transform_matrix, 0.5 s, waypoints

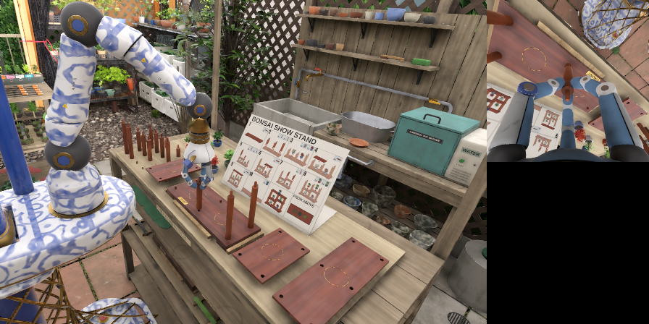R 370 -181 148, 0 -2 -100, -13 99 -2, 12, tips 0 -14 145, 12 7 145, -13 7 145. Base. Camera -54 -847 640, 60 66 -46, 77 -64 8
matrix: -0.991 -0.135 0.002 0.370 -0.135 0.991 -0.015 -0.181 0.000 -0.015 -1.000 0.148; gripper: 0.012; thumb: 0.000 -0.014 0.145; index: 0.012 0.007 0.145; middle: -0.013 0.007 0.145
base: 0.000 0.000 0.000

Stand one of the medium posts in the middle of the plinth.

matrix: -0.991 -0.134 0.004 0.373 -0.134 0.991 -0.017 -0.179 -0.001 -0.017 -1.000 0.133; gripper: 0.000; thumb: 0.000 0.001 0.137; index: -0.006 -0.005 0.133; middle: 0.004 -0.004 0.134
